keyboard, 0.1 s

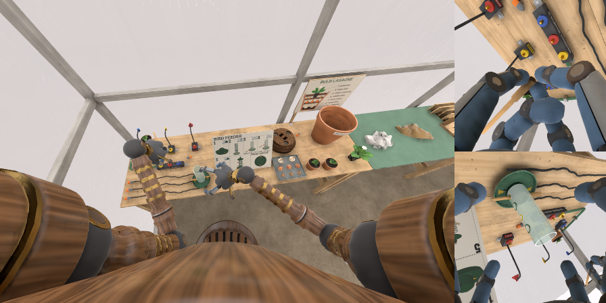R -87 858 337, -61 75 24, -70 -66 28, 151, tips 0 -85 179, 85 0 179, 0 85 179, -85 0 179. L -387 770 456, -5 89 45, 31 44 -84, 0, tips 0 22 179, 14 -1 182, 0 26 114, -12 1 181. Base. Camera 1061, 0 85 52, 100 0 0

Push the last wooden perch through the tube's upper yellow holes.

R> x1 L> a2 f9 s14 k1 e6 j2
